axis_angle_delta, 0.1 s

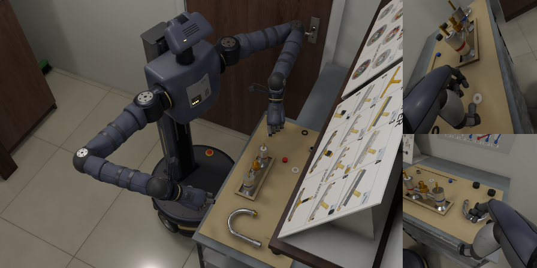R 457 -311 142, -20 45 -87, 91 41 0, 52, tips 15 13 124, 24 81 125, 6 80 125, -10 40 66, -21 40 59. L 382 165 38, 0 0 -100, -65 76 0, 20, tips 17 -22 107, 17 -72 108, 6 -44 74, -10 -40 66, -22 -39 59. Base. Camera 1143 -833 1556, -49 40 -77, 69 73 -7

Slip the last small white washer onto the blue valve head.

right position: 0.0 0.0 0.0; gripper: 5.2; thumb: 0.0 0.0 0.0; index: 0.0 0.0 0.0; middle: 0.0 0.0 0.0; ring: 0.0 0.0 -0.1; little: 0.0 0.0 0.0
left position: 0.1 -0.1 -1.5; rotation: 0.03 0.70 -0.71 0.7; gripper: 2.0; thumb: 0.0 -0.1 0.0; index: 0.0 0.0 0.0; middle: 0.0 0.0 0.0; ring: 0.0 0.0 0.0; little: 0.0 0.0 0.0
base: 0.0 0.0 0.0
